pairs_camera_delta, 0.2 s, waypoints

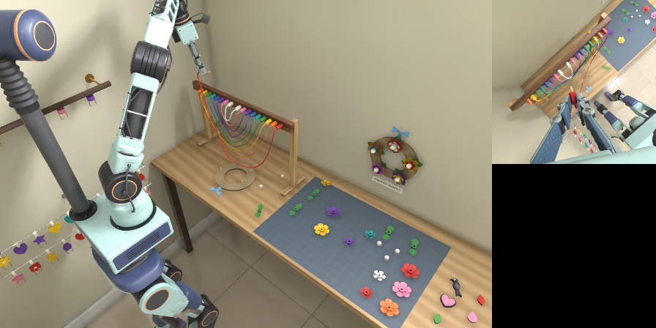R -169 -360 1344, 28 70 65, 31 58 -75, 14. Base. Camera 1123, -7 -76 -65

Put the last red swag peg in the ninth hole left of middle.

position x=-36 y=-4 z=+51 rotation rx=+1.5 ry=-3.3 rz=-4.0 grip=-14 | base forward=+0 left=+0 turn_left=+0.0
